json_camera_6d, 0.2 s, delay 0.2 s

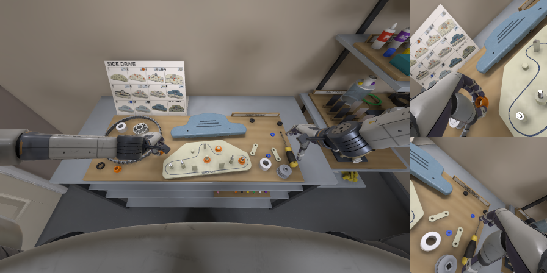R 359 34 608, 0 58 81, 0 -81 58, 96, tips 15 -12 123, 21 106 124, 4 106 125, -13 107 122, -28 104 102. L -204 62 672, 0 58 81, -9 81 -58, 18, tips 15 -30 124, 23 -63 125, 6 -64 125, -11 -43 56, -22 -42 51. Base. Head 0 54. Camera 676, 0 -58 -81
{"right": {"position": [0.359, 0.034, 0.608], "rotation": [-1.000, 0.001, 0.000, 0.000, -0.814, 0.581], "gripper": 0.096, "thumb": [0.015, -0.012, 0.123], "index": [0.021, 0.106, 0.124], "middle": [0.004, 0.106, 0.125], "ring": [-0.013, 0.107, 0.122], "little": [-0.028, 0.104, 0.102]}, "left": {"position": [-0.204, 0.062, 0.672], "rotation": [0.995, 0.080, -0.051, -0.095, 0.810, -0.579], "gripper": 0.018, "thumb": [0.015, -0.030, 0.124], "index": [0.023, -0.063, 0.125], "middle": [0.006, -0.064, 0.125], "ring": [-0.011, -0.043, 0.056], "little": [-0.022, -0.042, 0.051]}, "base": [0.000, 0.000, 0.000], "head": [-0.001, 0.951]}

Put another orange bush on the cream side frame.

{"right": {"position": [0.359, 0.034, 0.607], "rotation": [-1.000, 0.000, 0.000, -0.001, -0.814, 0.580], "gripper": 0.096, "thumb": [0.015, -0.012, 0.123], "index": [0.021, 0.106, 0.124], "middle": [0.004, 0.106, 0.125], "ring": [-0.013, 0.107, 0.122], "little": [-0.028, 0.104, 0.102]}, "left": {"position": [-0.103, 0.035, 0.677], "rotation": [0.961, 0.226, -0.160, -0.277, 0.782, -0.559], "gripper": 0.004, "thumb": [0.016, -0.043, 0.120], "index": [0.023, -0.058, 0.124], "middle": [0.006, -0.057, 0.123], "ring": [-0.010, -0.042, 0.056], "little": [-0.022, -0.042, 0.051]}, "base": [0.000, 0.000, 0.000], "head": [-0.003, 0.950]}
